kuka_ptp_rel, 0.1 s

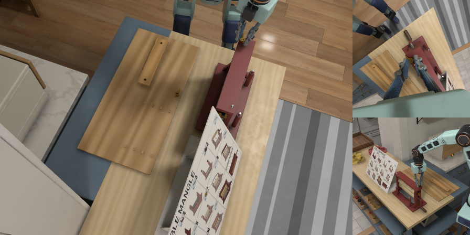R joints -37 17 -31 111 10 55 33, 452 79 231, 0 -1 -100, 53 85 -1, 19. Torso joints 437. Base. Camera 1169 -136 1108, -42 2 -91, -8 100 5

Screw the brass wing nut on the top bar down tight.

PTP_REL {A1 -1.54, A2 0.33, A3 -1.92, A4 0.00, A5 0.83, A6 0.15, A7 11.11}
GRIP(18.9)
